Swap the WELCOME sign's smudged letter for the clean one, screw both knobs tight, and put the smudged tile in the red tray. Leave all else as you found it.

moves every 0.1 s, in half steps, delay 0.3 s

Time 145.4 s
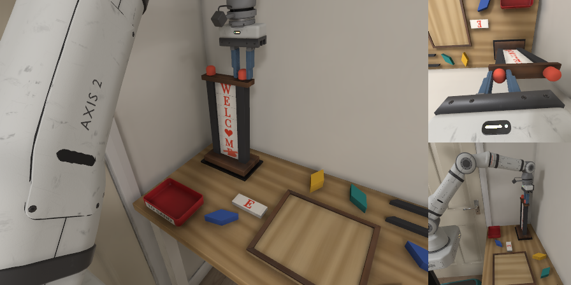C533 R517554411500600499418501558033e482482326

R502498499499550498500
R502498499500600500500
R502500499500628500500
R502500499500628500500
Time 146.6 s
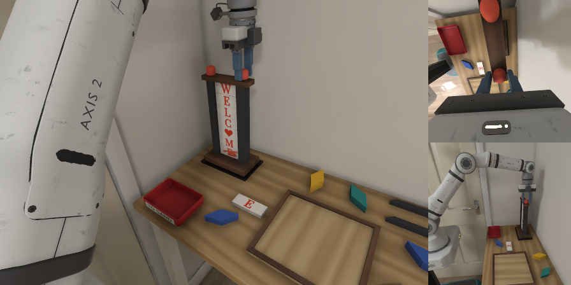C533 R517554411501600500574500567035e482482326

R500498500501628502500
R500500500500630500500
R500500500498630501500
R499500498500628500500
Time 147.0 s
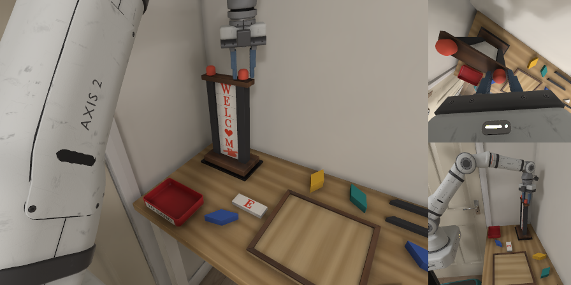C533 R517554411500600500599500485035e482482326

R500498500500628500500
R499498498500628500500
R500500500500628500500
R500500500500628500500
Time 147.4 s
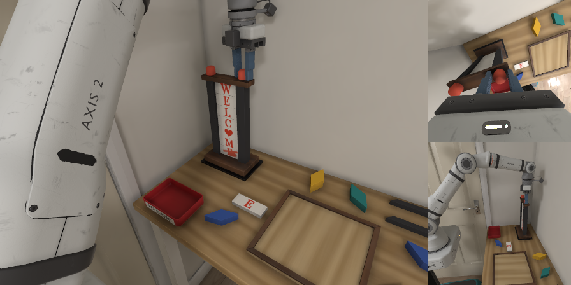C533 R517554411500600499559499419035e482482326

R500498500500630500500
R500498500500630500500
R500500500500628500500
R499500498500628500500
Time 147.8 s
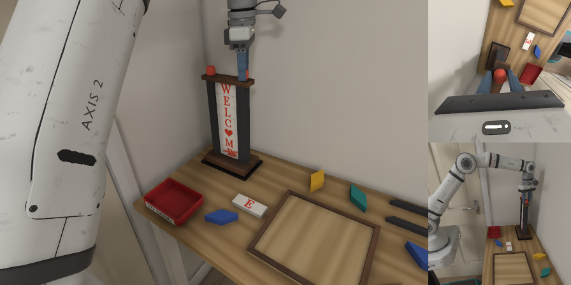C533 R517554411500600499473499404035e482482326

R499500498500628500500
R500498500500620500465
R500500500500578500500
R500500500500532500500
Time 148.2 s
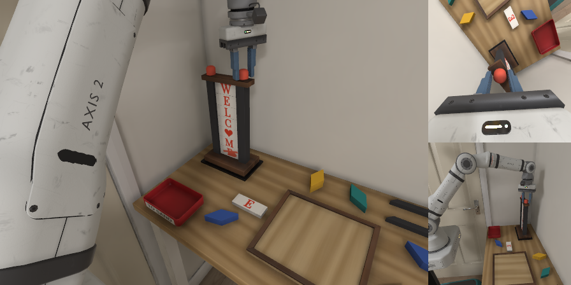C533 R517554411500600499404500472035e482482326

hold
hold
R500500500499500498500
hold
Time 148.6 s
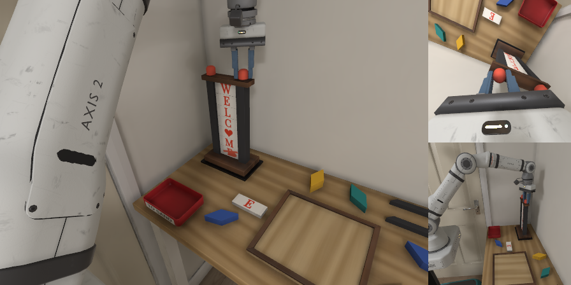C533 R517554411500600499402500518027e482482326

hold
R500500500500450500500
R500500500500400500500
R500500500500374500500
R502500499500372500500
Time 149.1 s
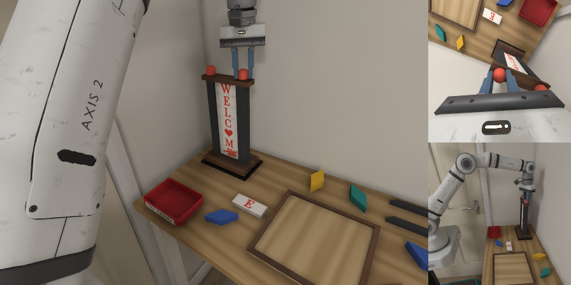C533 R517554411500600499402500518027e482482326

R502500499500372500500
R502500499502372499500
R502500499500372500500
R502500499500372500500
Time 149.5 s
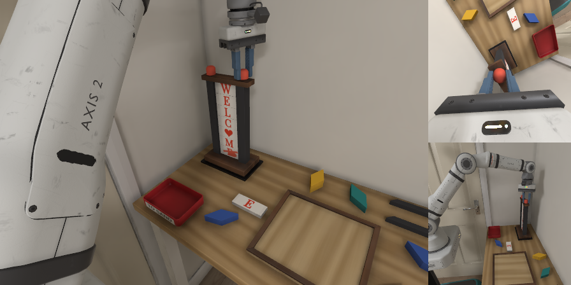C533 R517554411500600499417500444027e482482326

R502500499500372500500
R503500501500370500500
R503500501500370500500
R503500501500372500500
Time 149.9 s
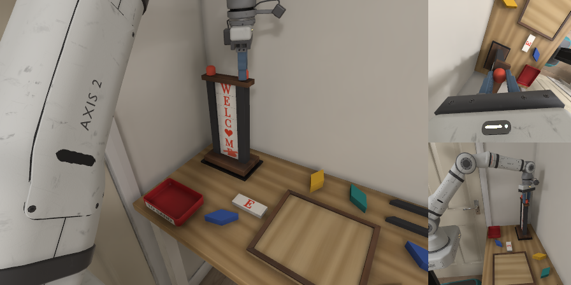C533 R517554411500600499492499400027e482482326

R503500501500372500500
R501500502500372500500
R501500502500372500500
R501500502500372500500
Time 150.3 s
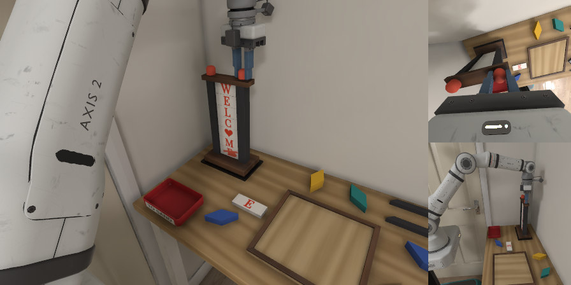C533 R517554411500600499573499432027e482482326

R501500502500370500500
R501500502500370500500
R501500502500372500500
R501500502500372500500
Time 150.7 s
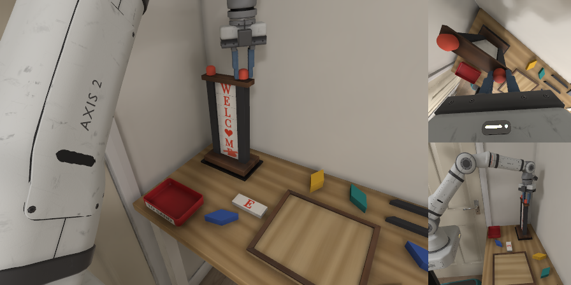C533 R517554411500600499599500515027e482482326

R501500502500372500500
R500500500500370500500
R500500500500372500500
R500500500500374500500
